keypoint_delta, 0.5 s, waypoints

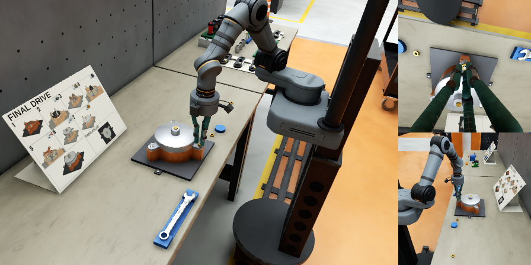R 61 720 951, 0 100 0, 49 0 -87, 14. Base. Camera 818, 4 58 81, 100 -8 0

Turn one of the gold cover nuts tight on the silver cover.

R499500500483500467517500534
